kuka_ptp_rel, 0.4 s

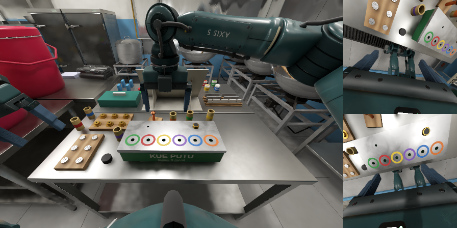R joints 114 10 -89 86 -67 96 -103, 416 20 259, 0 0 -100, 0 -100 0, 110. L joints 43 97 -18 119 -59 96 -136, 316 354 240, 7 -32 -95, 20 -92 33, 110. Torso joints 307. Base. Head 1 38. Camera 116 1 467, 79 1 -62, 1 -100 0

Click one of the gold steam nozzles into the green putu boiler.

R: PTP_REL {A1 -0.11, A2 0.03, A3 -0.04, A4 0.13, A5 -0.10, A6 -0.10, A7 0.07}
L: PTP_REL {A1 9.77, A2 -9.32, A3 -12.96, A4 -3.47, A5 -4.34, A6 -0.40, A7 0.16}
SET_torso({t1 1.1})
